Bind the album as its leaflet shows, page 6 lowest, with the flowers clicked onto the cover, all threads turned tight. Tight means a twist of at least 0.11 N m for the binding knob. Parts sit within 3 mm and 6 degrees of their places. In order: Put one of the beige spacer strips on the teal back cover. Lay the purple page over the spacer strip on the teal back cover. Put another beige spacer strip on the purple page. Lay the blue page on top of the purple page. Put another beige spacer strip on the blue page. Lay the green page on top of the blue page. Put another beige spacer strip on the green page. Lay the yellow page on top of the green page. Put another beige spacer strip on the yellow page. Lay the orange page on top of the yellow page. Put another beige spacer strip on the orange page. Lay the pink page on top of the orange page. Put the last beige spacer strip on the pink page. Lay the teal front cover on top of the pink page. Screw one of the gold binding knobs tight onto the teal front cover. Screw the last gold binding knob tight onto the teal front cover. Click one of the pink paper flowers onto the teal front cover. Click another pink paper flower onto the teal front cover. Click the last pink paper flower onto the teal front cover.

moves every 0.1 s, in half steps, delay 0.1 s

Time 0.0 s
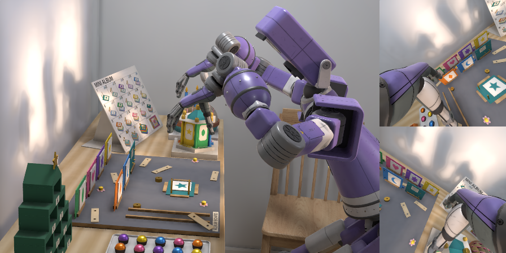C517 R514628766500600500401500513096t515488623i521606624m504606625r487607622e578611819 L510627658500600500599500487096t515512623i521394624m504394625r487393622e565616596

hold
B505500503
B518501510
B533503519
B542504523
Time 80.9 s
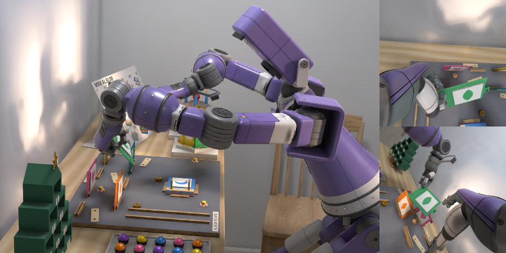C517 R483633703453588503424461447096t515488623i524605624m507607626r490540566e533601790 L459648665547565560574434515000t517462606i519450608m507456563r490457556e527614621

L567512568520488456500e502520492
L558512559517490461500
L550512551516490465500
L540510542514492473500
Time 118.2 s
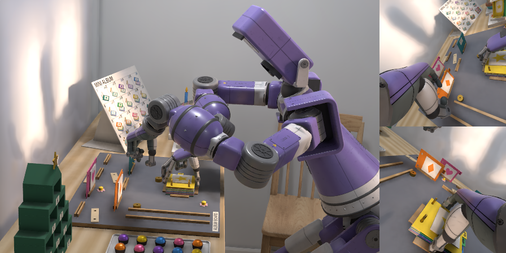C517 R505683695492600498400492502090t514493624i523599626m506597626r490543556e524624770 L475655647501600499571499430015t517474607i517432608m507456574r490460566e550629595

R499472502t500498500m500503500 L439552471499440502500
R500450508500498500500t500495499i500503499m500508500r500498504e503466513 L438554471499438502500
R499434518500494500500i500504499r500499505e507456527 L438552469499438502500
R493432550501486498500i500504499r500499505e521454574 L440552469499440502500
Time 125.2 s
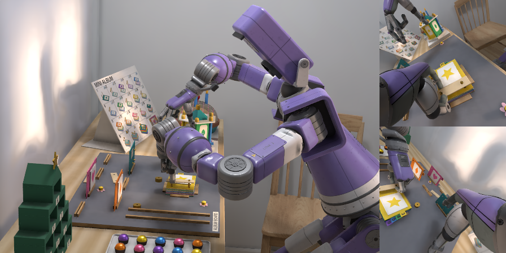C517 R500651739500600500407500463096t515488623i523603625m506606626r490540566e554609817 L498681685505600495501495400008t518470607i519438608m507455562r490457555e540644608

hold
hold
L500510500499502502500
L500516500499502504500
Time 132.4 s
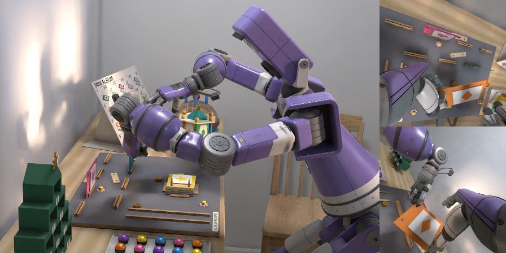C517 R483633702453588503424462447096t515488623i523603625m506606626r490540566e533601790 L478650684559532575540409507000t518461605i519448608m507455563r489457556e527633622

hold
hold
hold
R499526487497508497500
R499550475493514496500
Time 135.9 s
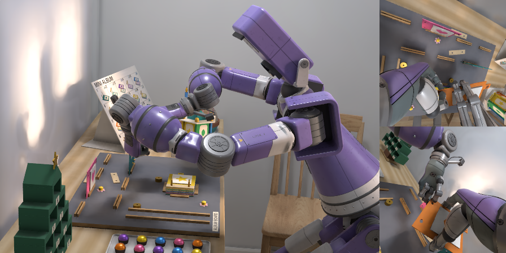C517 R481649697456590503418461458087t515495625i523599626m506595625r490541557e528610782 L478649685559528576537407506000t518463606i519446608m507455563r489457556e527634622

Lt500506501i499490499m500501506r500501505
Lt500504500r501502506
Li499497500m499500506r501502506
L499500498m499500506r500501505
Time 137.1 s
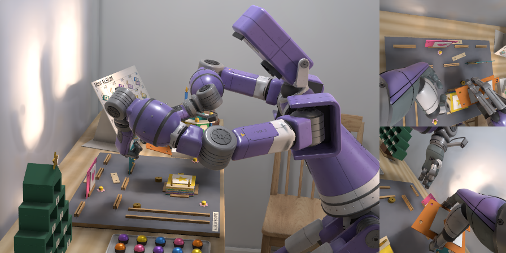C517 R485651697462592508412467466087t515495625i523599626m506595625r490542556e527610779 L476647670567549556563422493006t518468607i518437608m506457574r490460565e527628621

R570540488503544468500e483506425 L511498476497550549500
R571542490503544468500e488502428 L511496476497550549500
R558546493503538474500e493488442 L511496476497548549500
R543552495501528482500e498484456 L512496478497548549500
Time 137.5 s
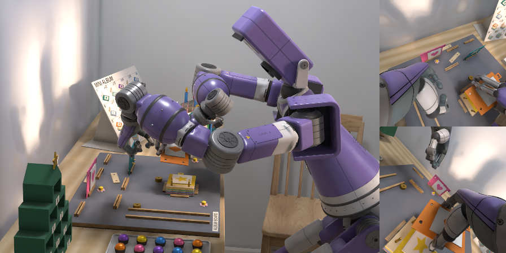C517 R501660695488598516401489496087t515495625i523599626m506595625r490542556e524611765 L477647664560574530580449468006t518468607i518437608m506457574r490460566e530628615

R524552496501516488500 L515502477495548548500
R509542498 L513498475497548549500
R502524501501502498500 L513500475498546545500
L515500475496546545500
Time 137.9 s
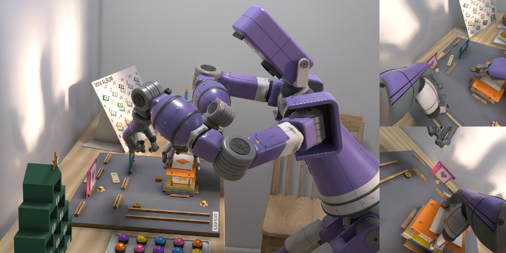C517 R505670694497598518400496506087t515495625i523599626m506595625r490542556e523611758 L479648657536593510577477440006t518468607i518437608m506457574r490460566e537629607

R500500500 L514500479497542541500
L512500480497536534500
L509502482498530529500
L508502486498524522500
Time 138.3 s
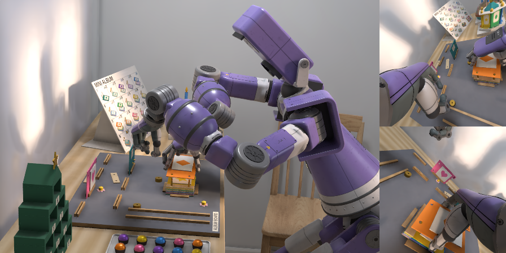C517 R505671694497598518400496507087t515495625i523599626m506595625r490542556e523612758 L481648652509600500560495420006t518468607i518437608m506457574r490460566e545632599

L504502493499514512500
hold
hold
L500500500500500500500
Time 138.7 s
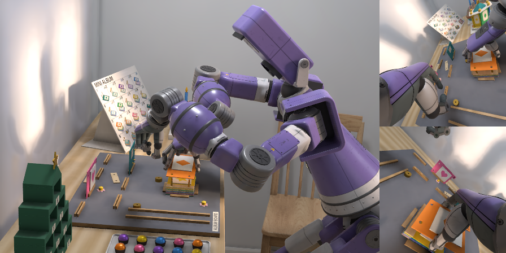C517 R505671694497598518400496507087t515495625i523599626m506595625r490542556e523612758 L481649651500600500553499415006t518468607i518437608m506457574r490460566e549633597

R500502500
R499504502492498500500e501496519
R499508504484494500500
R498508506481494501500
R498508506481494501500
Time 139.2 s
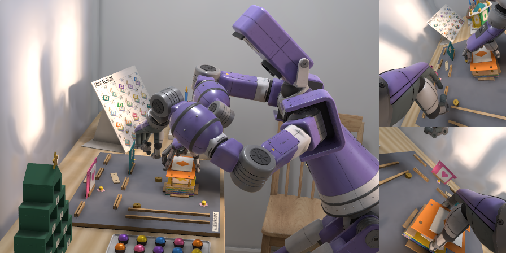C517 R505672694497599512400496505087t515495625i523599626m506595625r490542556e523612762 L481648651500600500553500415006t518468607i518437608m506457574r490460566e549632597

R499510502488496499500
R500512500
R500512500
R500512500
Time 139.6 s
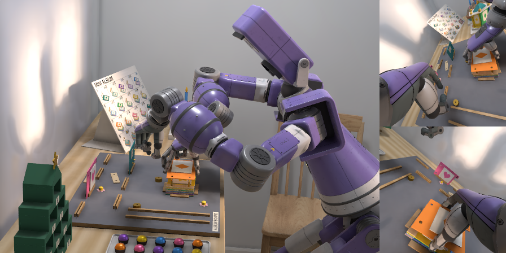C517 R505674695497600503400497502087t515495625i523599626m506595625r490542556e524615767 L481649651500600500553499415006t518468607i518437608m506457574r490460566e549632597

R500510500t499510501i501501500r500501499
R501508498
R501508498
R500508500t500508501i500498500
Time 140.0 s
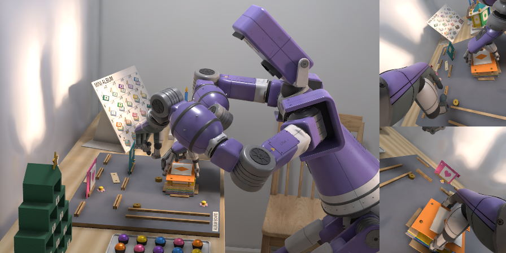C517 R505676695497600503400497502087t514497625i524601626m506596625r490543556e523616767 L481649651500600500553499415006t518468607i518437608m506457574r490460566e549632597

hold
R499502502
R501504504494500500500
R501508504487500501500
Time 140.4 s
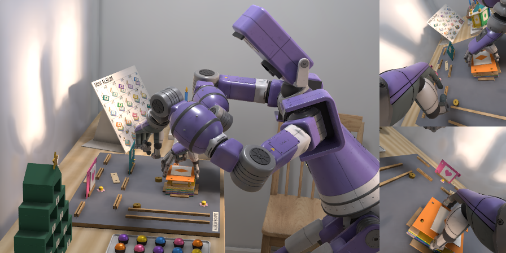C517 R505677695497600503400497502086t514497625i524600626m506596625r490543555e523617767 L481649651500600500553499415006t518468607i518437608m506457574r490460566e549632597

R499510504483500502500t501509501i499497501m500492500
R499510502485500502500
R500506500489500501500
R500502500
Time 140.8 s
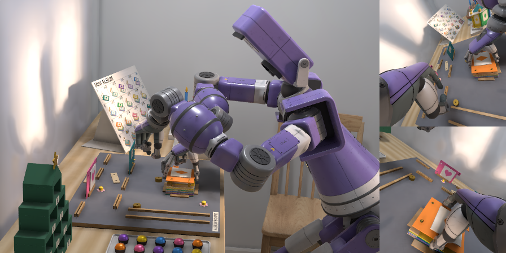C517 R505679695496600493400496502085t514497625i523600626m506595625r490543555e524620773 L481649651500600500553499415006t518468607i518437608m506457574r490460566e549632597

hold
hold
R501496498509500498500
R501492498518500496500
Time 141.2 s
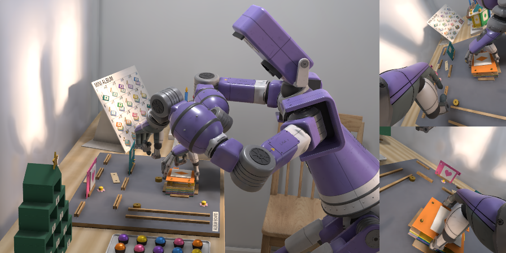C517 R505679695496599491400496502085t515497625i523600626m506595625r490543555e525621774 L481649651500600500553499415006t518468607i518437608m506457574r490460566e549632597

R501490496519500497500e493474463
R501490496519502497500
R501488498519502497500
R501488498518500496500
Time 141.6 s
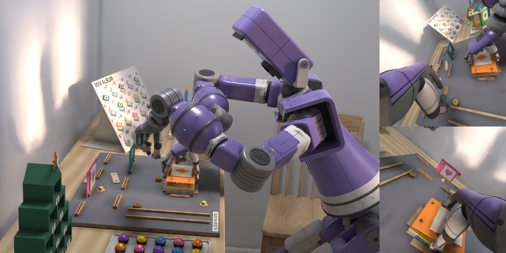C517 R506678695498600504400498503085t515497625i523600626m506594625r490543555e523617767 L481649651500600499553499415006t518468607i518437608m506457574r490460566e549633597

hold
R500498500504500499500
hold
hold
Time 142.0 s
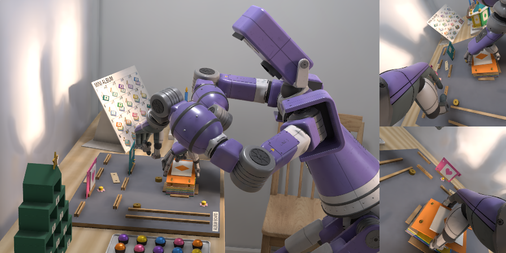C517 R506676695500599512400500503084t515497625i523600626m506594625r490543555e523615763 L481649651500600500553499415006t518468607i518437608m506457574r490460566e549633597

R499506502494500500500
R499510502487500501500
R499512504483500502500
R501512504481500501500
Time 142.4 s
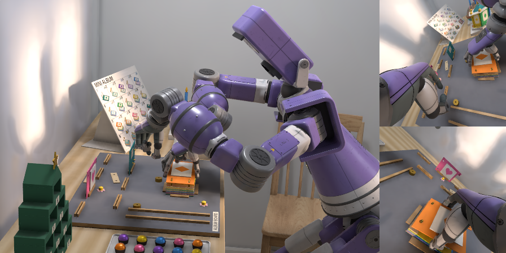C517 R505677695500600508400500503084t515497625i523600626m506594625r490543555e523616765 L481649651500600500553499415006t518468607i518437608m506457574r490460566e549633597

R501512504481500501500
R501512502481500501500
R499512502484500500500
R499514504484500500500e508516531
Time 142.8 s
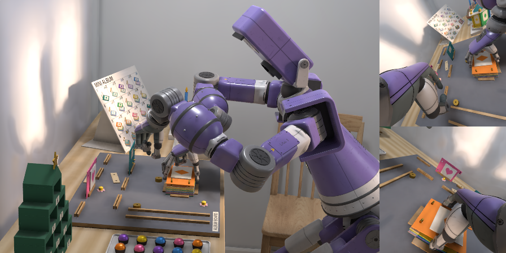C517 R506680695499600494400499503084t515497625i523600626m506593625r490543555e524621772 L481649651500600500553499415006t518468607i518437608m506457574r490460566e549633597

R501512504484500500500t499509501i500496501m500496500e509512529
R501510502485500500500
R501510502492500500500
hold
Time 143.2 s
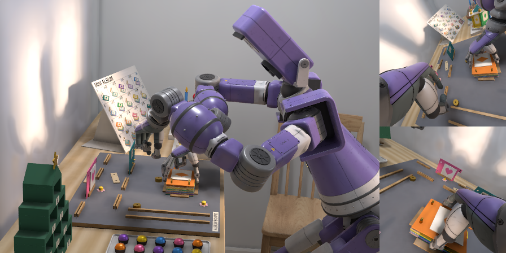C517 R506681695498598483400499503084t515497625i524600626m506594625r490543555e526623778 L481649651500600500553499415006t518468607i518437608m506457574r490460566e549633597

hold
R500508500t499506501i500497501m500497501 Lt500503500i500497500
R500510500t500502500i500499500m500499500 L499502504500498500500t499506500i499494500
Rt500499500i500501500m500501500 L488512522500484500500
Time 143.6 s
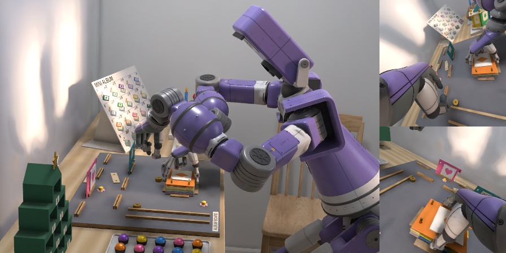C517 R505682695498598481400498503085t515497625i524600626m506594625r490543555e526624779 L481648651500600500553499415009t518470607i518436608m506456574r490460566e549633597

Rt500499500 L476526543500468500500
R500496500t500499501i500502500m500502501 L464536565500452500500
R500478500t500499500i500502499m500501500 L458544580500440500500
R500454506500498500500t500496499i500503499m500506500r500499502 L453548589499434502500e448516552
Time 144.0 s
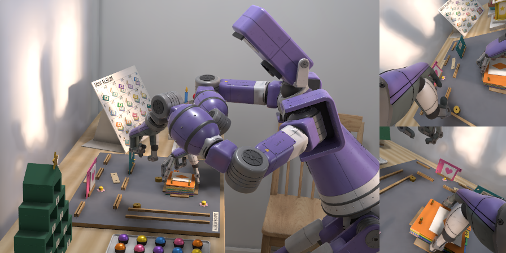C517 R506681695499598481400499503090t515494625i524601626m506597625r490543555e526624779 L476655661501600499574499433015t517474607i517431608m506456574r490460566e545635600

R499440520502496501500t500494498m500510500r500499505 L451548588499432502500
R495440550504492499500i500505499r500499505e523454554 L451548590499432502500
R492446581506488500500r500499505e541456586 L450550592499432502500
R490448599508484500500r500499505e556462598 L451552595499430502500
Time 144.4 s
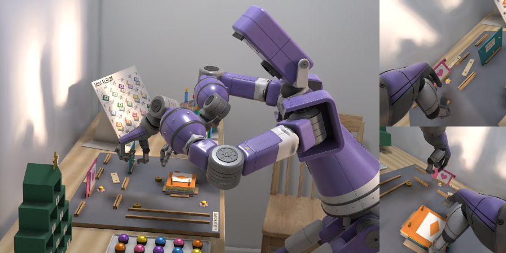C517 R505669703499599484400499498096t515489623i524604625m506606625r490542560e528617785 L465665681501600500597499477015t517474607i517431608m506456574r490460566e533639614

R489450603510484501500r500499505 L453550591499430502500
R491450603510484501500r500499503 L455548583499436502500
R491452603508482500500 L459544576498442501500
R489452601508484500500 L466538563498450501500
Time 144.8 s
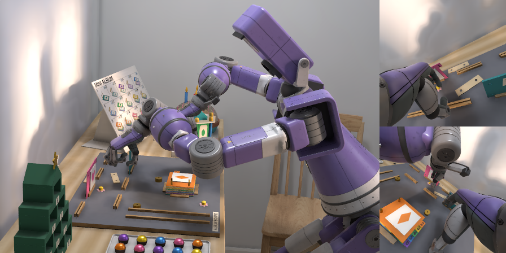C517 R503658726500600490401499486096t515488623i524605624m506607625r490540566e542610806 L455676700501600501597499525015t517474607i517431608m506456574r490460566e522643641

R490454599508484500500 L474536551498460501500
R490456591508486500500e573492553 L483540531499476502500
R492464581508488500500e560490537 L492538514499490502500
R494468567508488500500e546498527 L498526501
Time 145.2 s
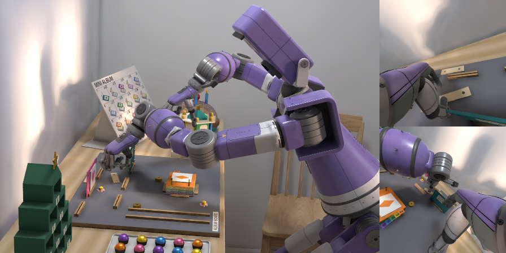C517 R500649747500600496403499475096t515488623i524606624m506607625r490540566e559609820 L450684709501600500588500548015t517474607i517431608m506456574r490460566e520643662

R493472556506490502500
R495478548504492501500
R496484536504494501500
R497492520 L500500500
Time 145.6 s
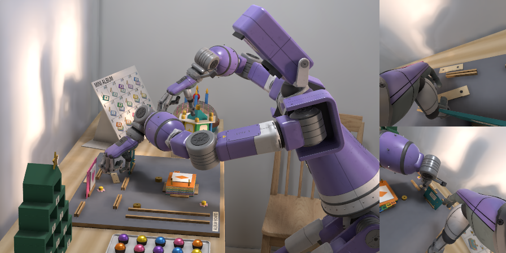C517 R499643758500600499405499468096t515488623i524606624m506607625r490540566e568609825 L450686709500600500587500549015t517474607i517431608m506456574r490460566e520645663

R498498506
hold
hold
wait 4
L500510500
